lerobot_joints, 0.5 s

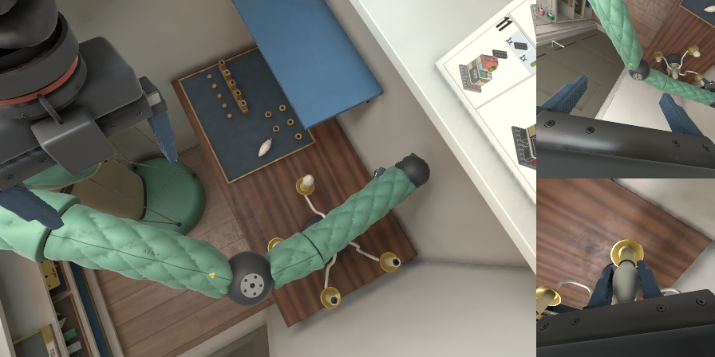R joints 73 26 -76 57 73 -87 150, 1013 -246 262, -2 -1 -100, 86 -51 -1, 35. L joints 124 1 -71 91 126 -89 43, 464 -316 933, -6 -28 -96, 83 51 -20, 110. Torso joints 916. Base. Camera 601 -400 1215, 5 24 -97, 99 -11 2
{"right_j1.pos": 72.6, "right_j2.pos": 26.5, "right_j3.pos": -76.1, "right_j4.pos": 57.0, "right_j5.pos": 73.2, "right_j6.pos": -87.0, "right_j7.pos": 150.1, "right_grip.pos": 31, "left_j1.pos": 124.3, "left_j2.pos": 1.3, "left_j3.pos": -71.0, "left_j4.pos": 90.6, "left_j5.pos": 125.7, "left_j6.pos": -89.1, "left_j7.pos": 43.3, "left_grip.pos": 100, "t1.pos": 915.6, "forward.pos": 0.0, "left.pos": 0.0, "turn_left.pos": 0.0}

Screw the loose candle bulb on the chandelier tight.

{"right_j1.pos": 71.8, "right_j2.pos": 26.4, "right_j3.pos": -74.7, "right_j4.pos": 57.1, "right_j5.pos": 71.9, "right_j6.pos": -87.5, "right_j7.pos": 163.7, "right_grip.pos": 26, "left_j1.pos": 124.3, "left_j2.pos": 1.3, "left_j3.pos": -71.0, "left_j4.pos": 90.7, "left_j5.pos": 125.7, "left_j6.pos": -89.1, "left_j7.pos": 43.3, "left_grip.pos": 100, "t1.pos": 915.5, "forward.pos": 0.0, "left.pos": 0.0, "turn_left.pos": 0.0}
